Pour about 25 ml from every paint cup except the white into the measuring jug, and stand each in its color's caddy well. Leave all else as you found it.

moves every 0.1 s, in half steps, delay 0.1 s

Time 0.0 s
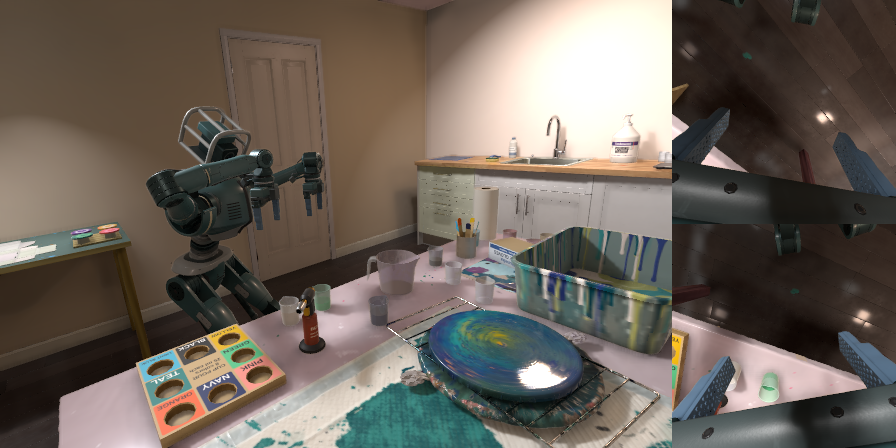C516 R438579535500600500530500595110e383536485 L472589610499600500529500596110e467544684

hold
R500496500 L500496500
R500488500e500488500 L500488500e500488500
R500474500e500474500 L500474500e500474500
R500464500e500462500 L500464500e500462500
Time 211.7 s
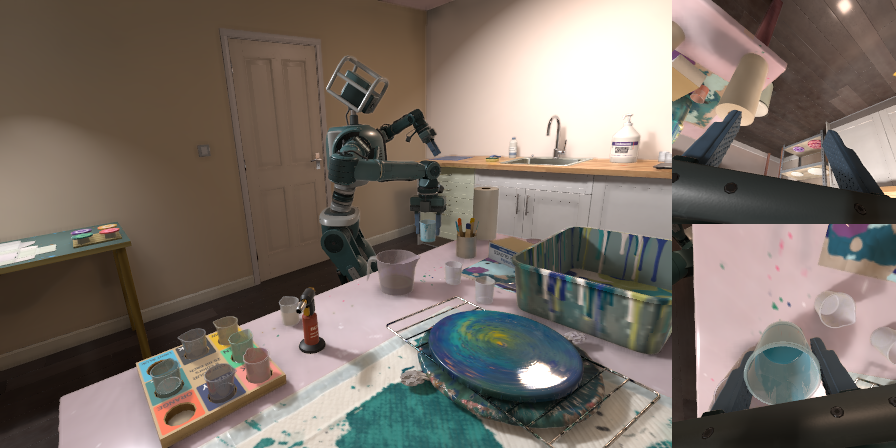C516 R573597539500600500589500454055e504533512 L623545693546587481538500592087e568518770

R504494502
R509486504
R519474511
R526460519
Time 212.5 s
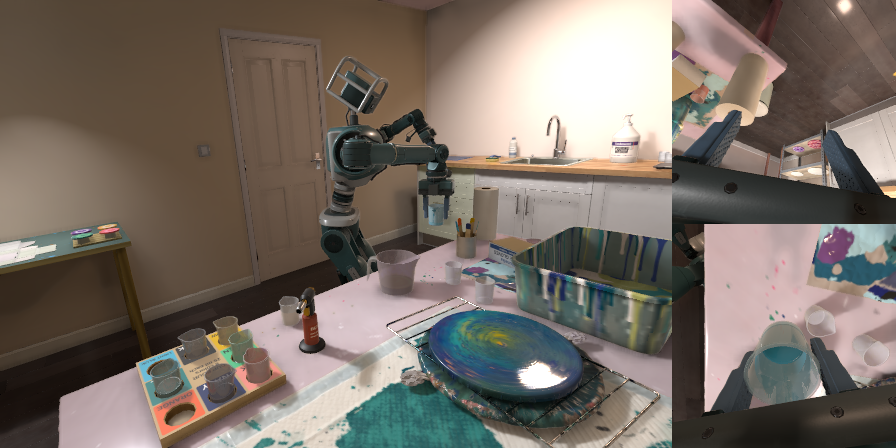C516 R584581546500600500589500454055e518521511 L623545693546587481538500592087e568518770

R539442529
R532454522
R520470514
R512482508
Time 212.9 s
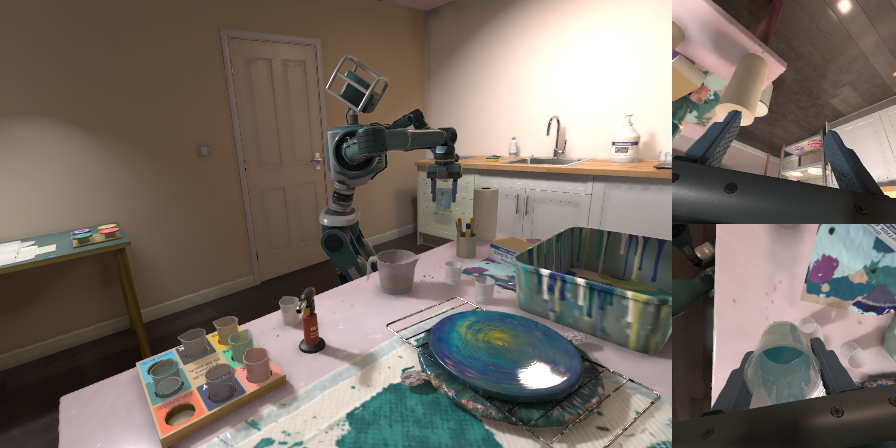C516 R591571551500600500589500454055e527515512 L623545693546587481538500592087e568517770

R505492503
hold
hold
R500500500
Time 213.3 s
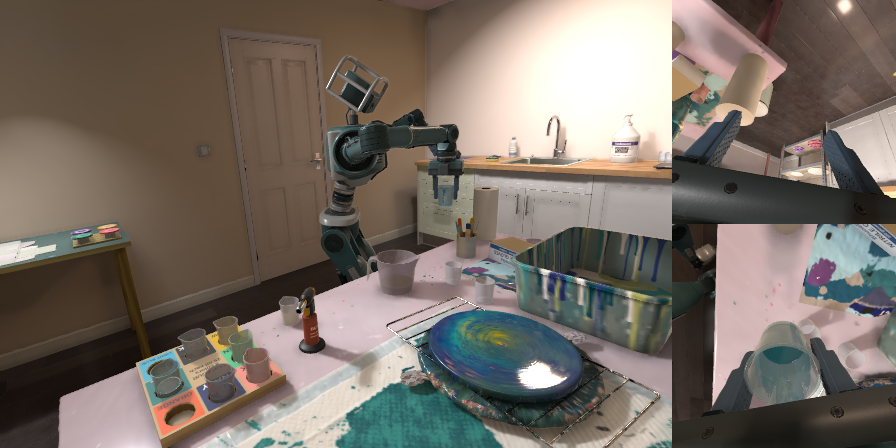C516 R591570552500600500589500454055e528514512 L623545693546587481538500592087e568517770

hold
B500500498
B500500492
B500500484
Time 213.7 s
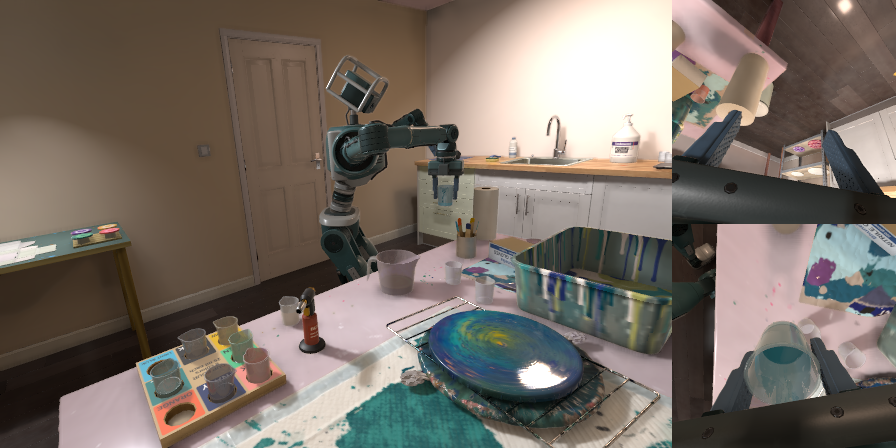C516 R591570551500600500588500453055e526514512 L623545692546587481539500592087e569517769

B500500476
B500500468
B500500460
B500500453
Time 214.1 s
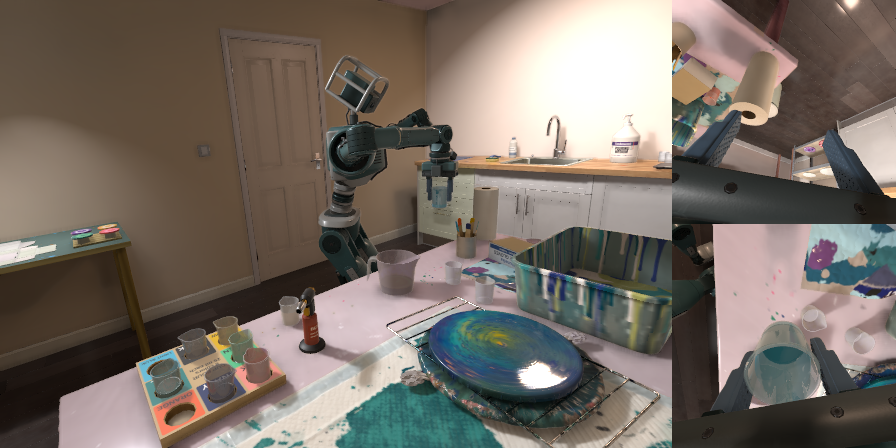C516 R581570544500600500584500445055e514514511 L627545682544587476547500588087e580517763

B500500447
B500500441
B500500435
B500500430
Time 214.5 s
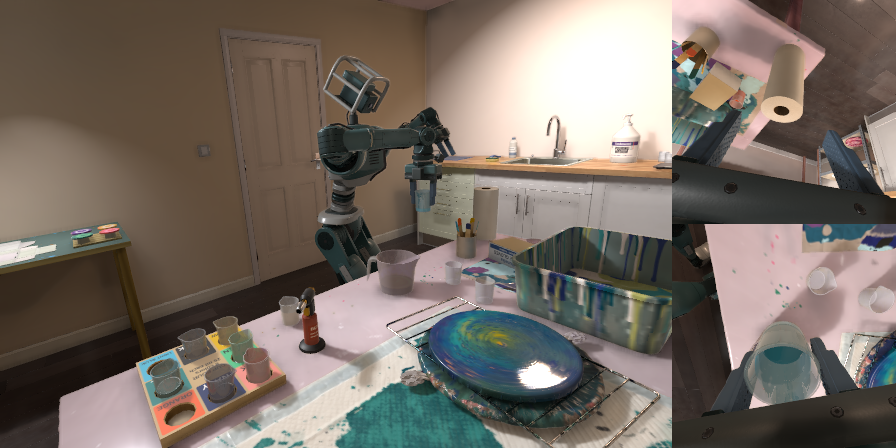C516 R563570534500600500573500432055e490514513 L631545661539587469562500578087e599517750

B500500426
B500500423
B500500420
B500500418
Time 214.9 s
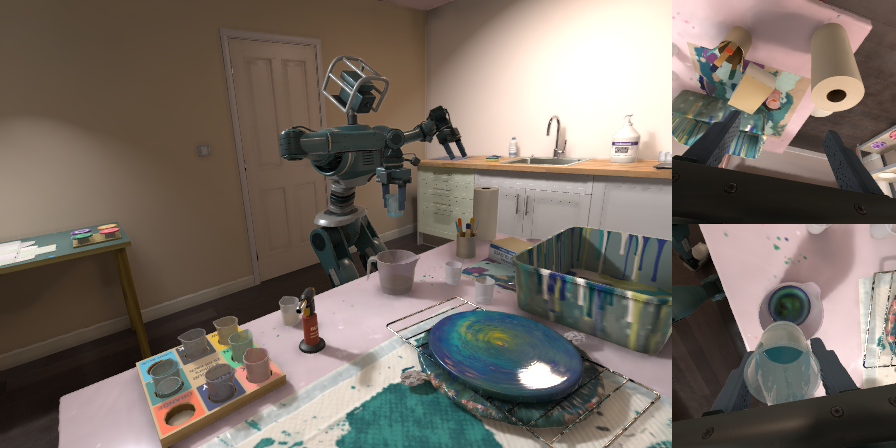C516 R535570525500600500555500417055e460514521 L631545633531587461578500562087e621517727

B500500417
B500500416
B500500416
B500500418
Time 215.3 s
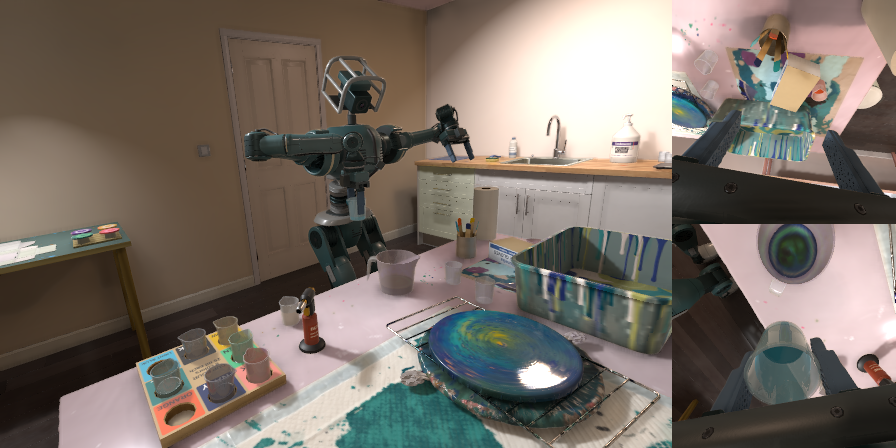C516 R504570523500600500533500405055e431514538 L624545604520587455591500541087e637517697

B500500420
B500500423
B500500426
B500500430
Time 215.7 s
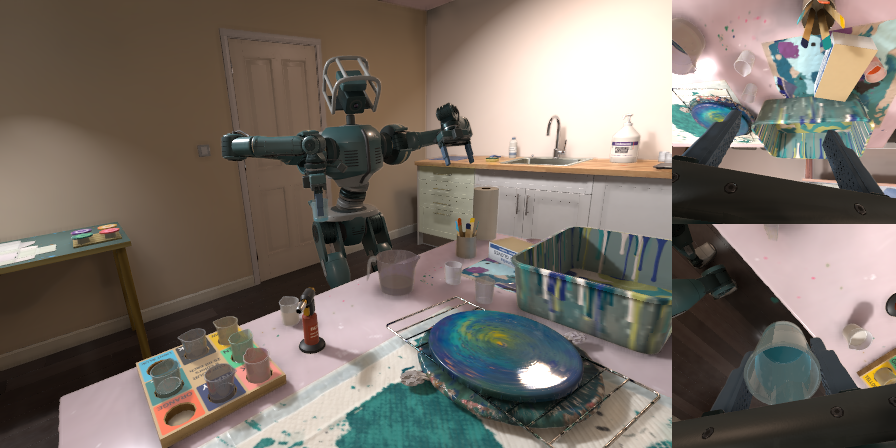C516 R475570528500600500510500400055e408514560 L611545579509587451598500518087e645517666

B500500435
B500500441
B500500447
B500500453
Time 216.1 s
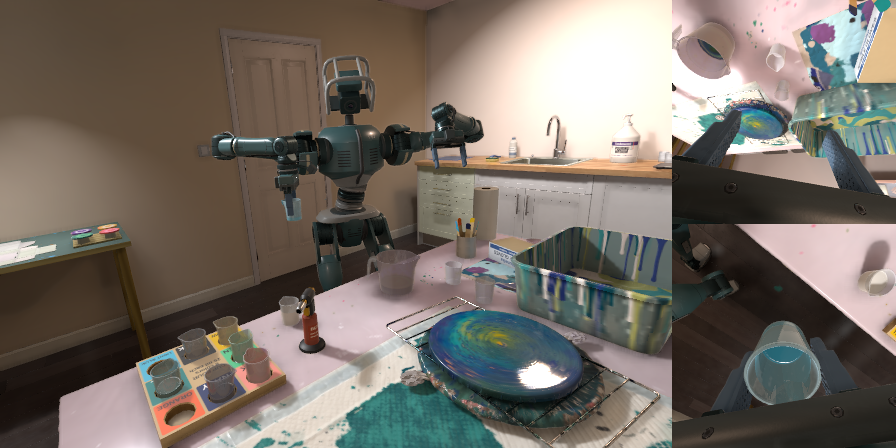C516 R454570536500600500492500400055e394514580 L597545562500587450600500500087e647517642

B500500460
B500500468
B501500476
B501500484
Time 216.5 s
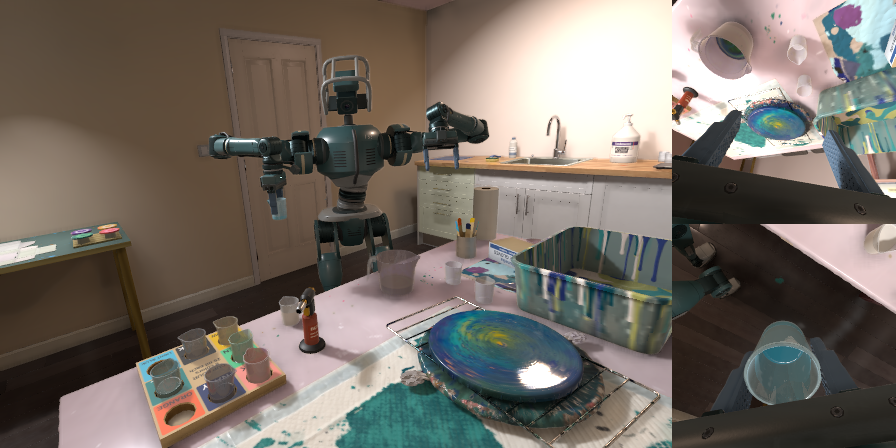C516 R444570543500600500481500402055e388514592 L588545554495587450599500490087e646517628

B500500492
hold
hold
hold
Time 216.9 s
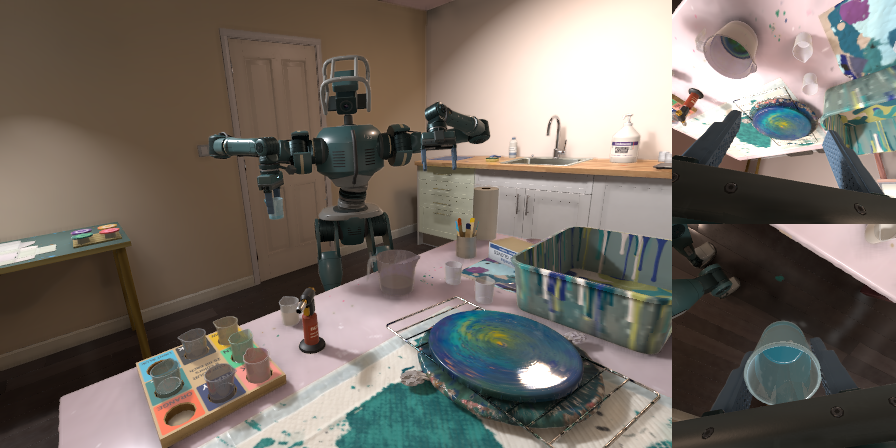C516 R442570544500600500480500402055e387514594 L587545553494587450599500489087e645517626

hold
hold
hold
hold
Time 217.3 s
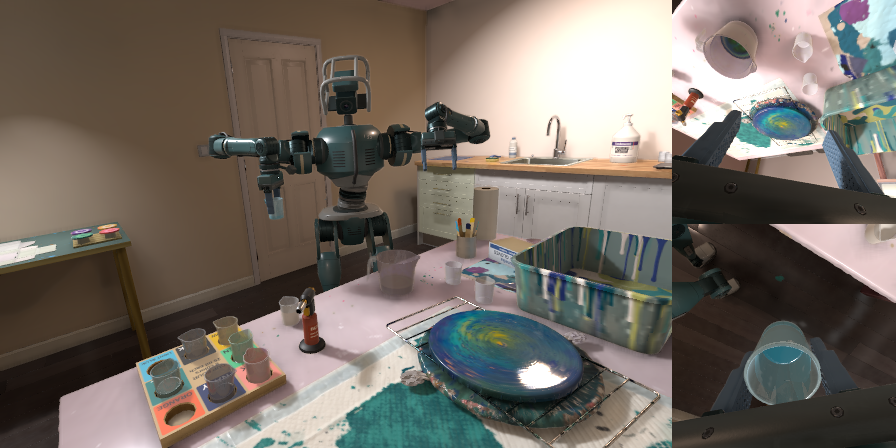C516 R442570544500600500480500402055e387514594 L587545552494587450599500488087e645517626

L508506502500504500500
L518512504503508499500
L534524507505516498500
L552536511507524494500
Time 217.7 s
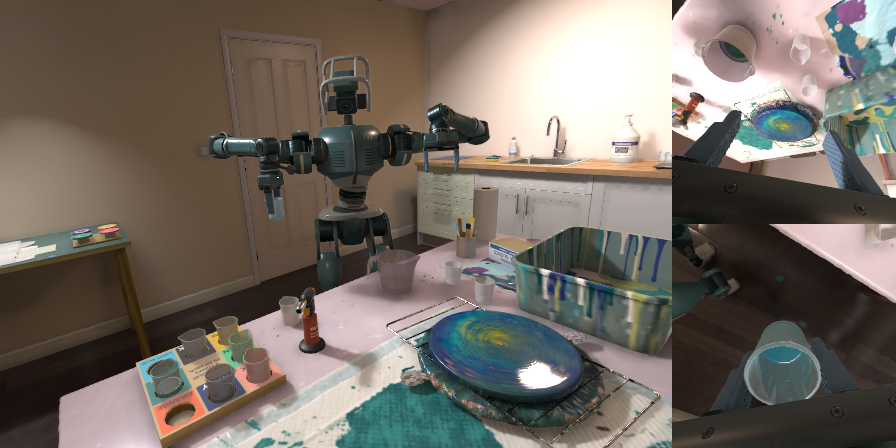C516 R442570544500600500480500402055e387514594 L591547553492588452598499482087e646519630

L573550514510532493500
L589558517512540493500
L597566519515544492500
L601568521513546491500
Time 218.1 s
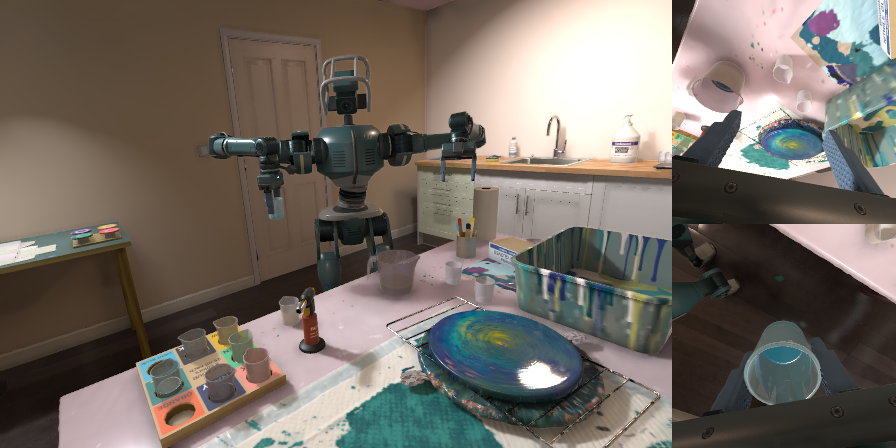C516 R442570544500600500480500402055e387514594 L609560557484592464590498456087e648525644

L600568523513546491500
L602568523513548491500
L603568522512548488500
L603568520510546487500
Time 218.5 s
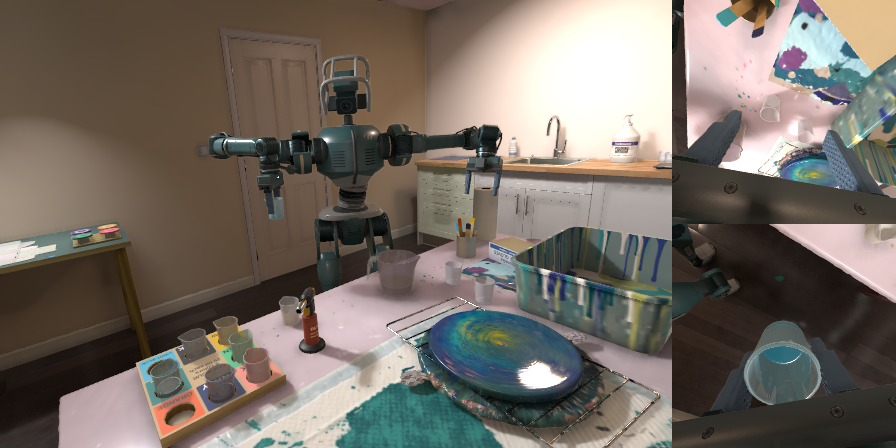C516 R442570544500600500480500402055e387514594 L631574562480596479569499427087e647526648

L604568518509546486500
L606568519507548486500
L606568519506548483500
L606568519504546482500
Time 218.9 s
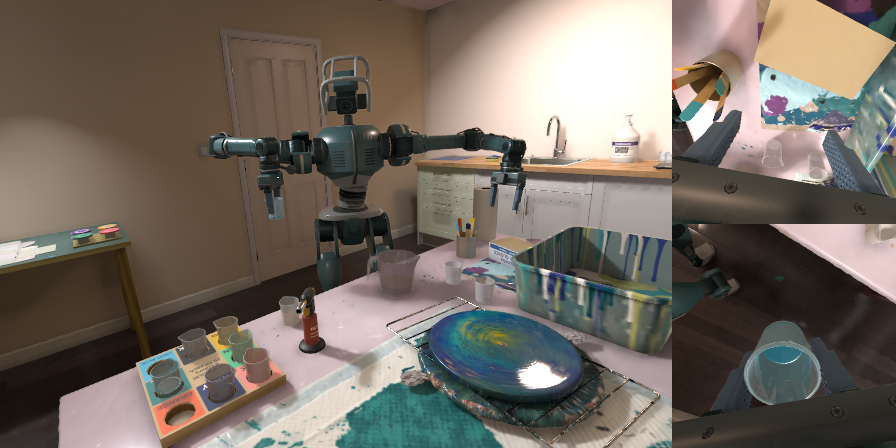C516 R442570544500600500480500402055e387514594 L654589567484598491540498408087e648527645

L607566517504546482500
L605566516503546484500e502508463
L599566515503544484500e500508458
L590562511502540486500e497508454
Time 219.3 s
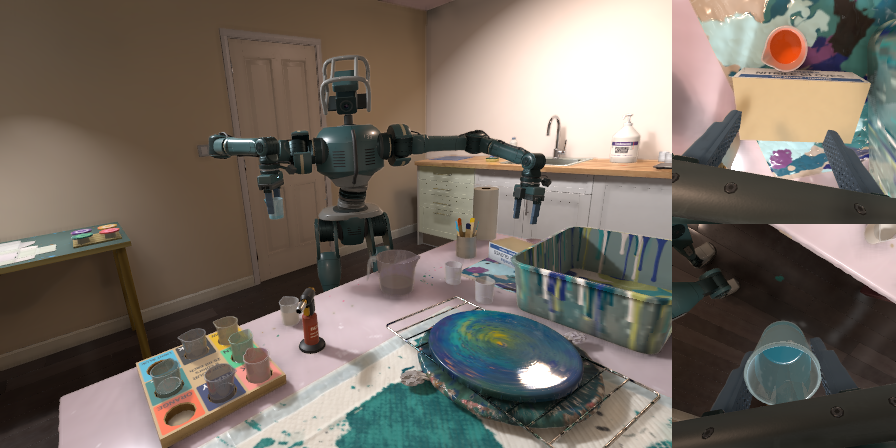C516 R442570544500600500480500402055e387514594 L676604571493600498508499400087e647529637

L570554506501532487500e495514460
L551544504501524489500
L528532502501514494500
L513520500
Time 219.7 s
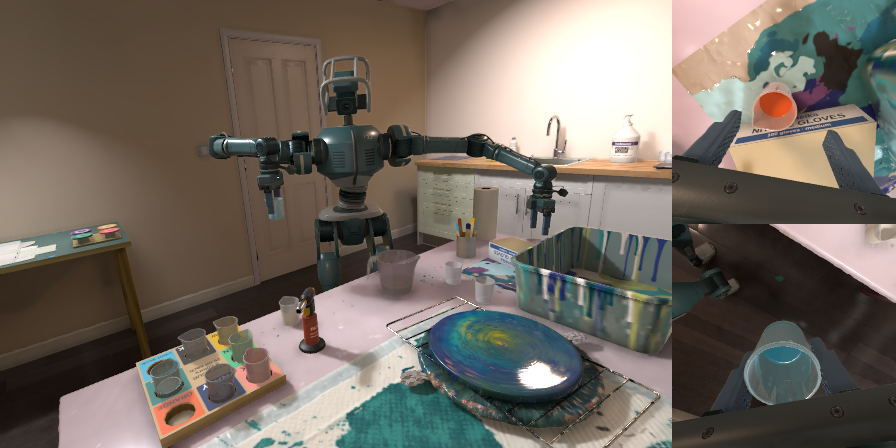C516 R442570544500600500480500402055e387514594 L688613573499600500489500401087e646532630

hold
L501502498
hold
hold
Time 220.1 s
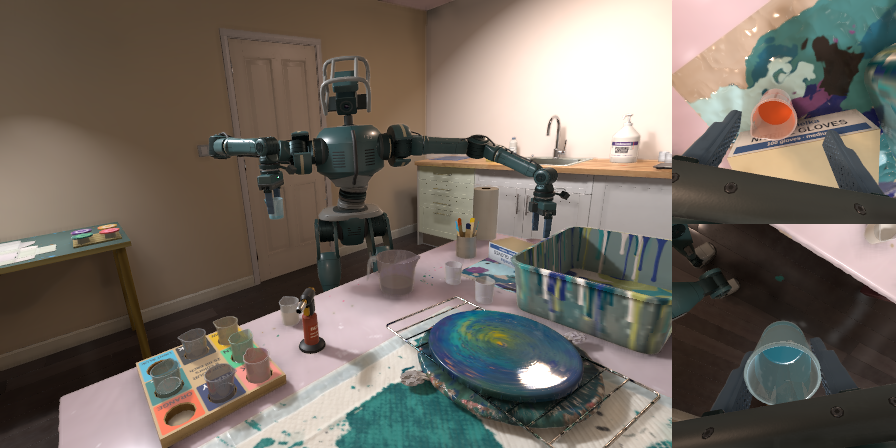C516 R442570544500600500480500402055e387514594 L688614573500600500489500401087e646533629

L496498503500502500500
L495496506
L494496508
L491498509501502498500
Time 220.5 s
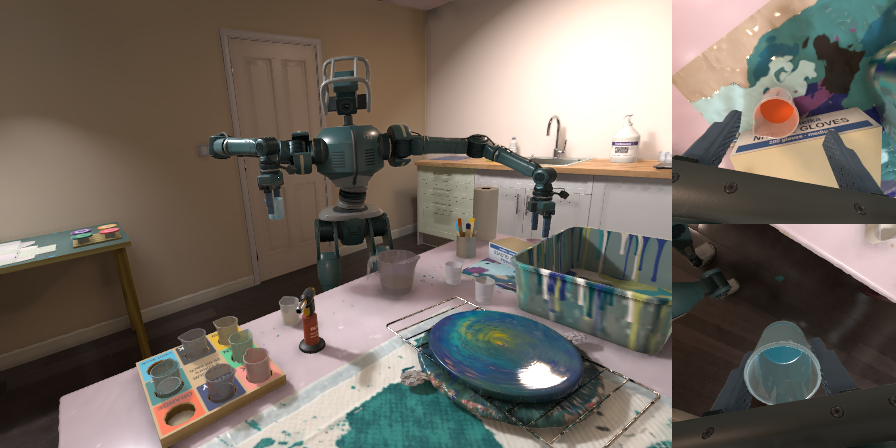C516 R442570544500600500480500402055e387514594 L687614574500600500488500401087e647532631

L491498509
L491500509
L495504506
L497506505
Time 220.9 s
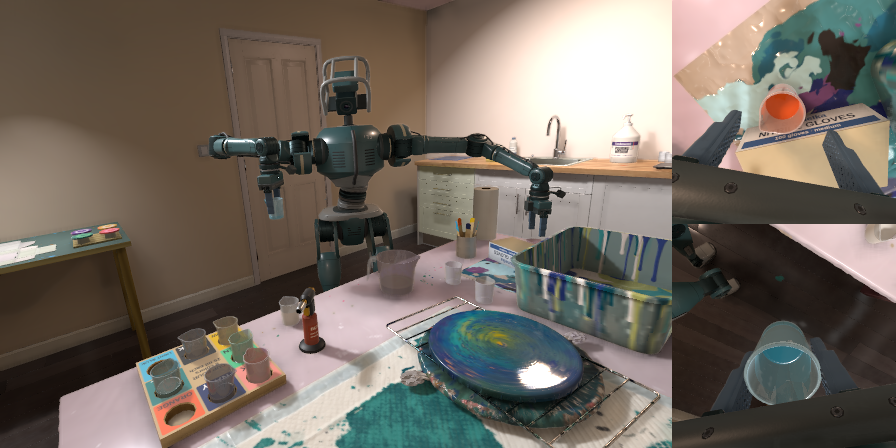C516 R442570544500600500480500402055e387514594 L686614576501600500487500401087e647532634

hold
L500502500
hold
hold
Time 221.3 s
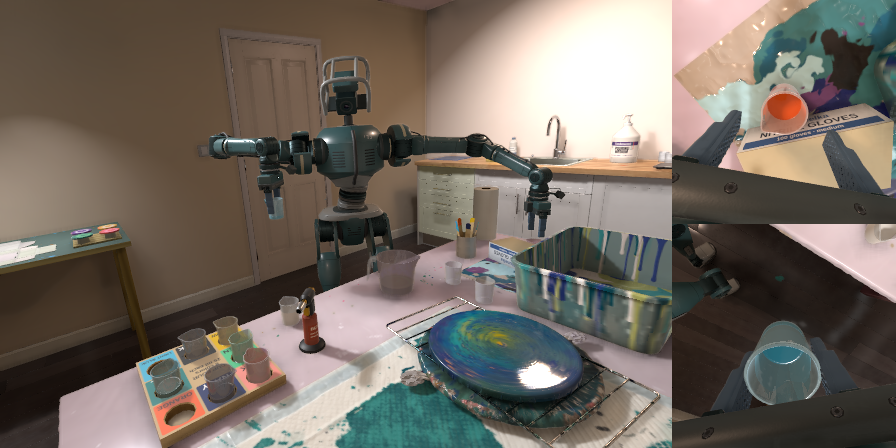C516 R442570544500600500480500402055e387514594 L686615576501600500487500401087e647532634

hold
L499506502500500500497
L499516502498500499493
L500528500497500501500
